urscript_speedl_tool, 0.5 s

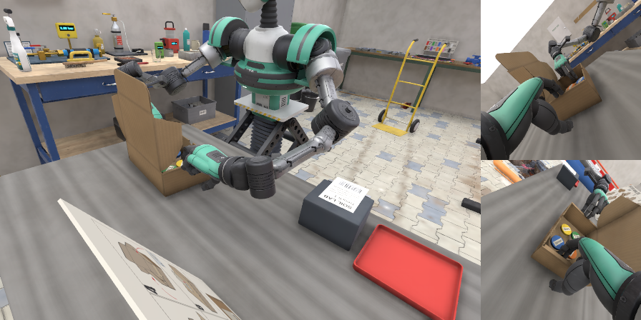R -249 369 736, -1 100 -1, 70 0 -72, 57, tips 15 11 124, 24 83 125, 6 83 125, -10 39 62, -21 39 58. L -84 350 533, -46 80 38, 58 59 -56, 61, tips 15 -9 124, 23 -84 125, 6 -86 126, -10 -40 66, -21 -39 60. Base. Camera 409, 3 49 87, 100 -7 0

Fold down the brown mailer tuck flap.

speedl(in_tool([0.000, 0.000, 0.000, 0.00, 0.00, 0.00]), a=5) # right
rq_move(97) # right
set_thumb([0.000, 0.000, 0.000]) # right
set_index([0.000, 0.000, 0.000]) # right
set_middle([0.000, 0.000, 0.000]) # right
set_ring([-0.001, 0.003, 0.005]) # right
set_little([-0.001, 0.001, 0.002]) # right
speedl(in_tool([0.000, 0.000, 0.000, 0.00, 0.00, 0.00]), a=5) # left
rq_move(134) # left
set_thumb([0.000, 0.000, 0.000]) # left
set_index([0.000, 0.000, 0.000]) # left
set_middle([0.000, 0.002, -0.002]) # left
set_ring([0.000, 0.000, 0.000]) # left
set_little([0.000, 0.000, 0.000]) # left
set_base([0.000, 0.000, 0.000])
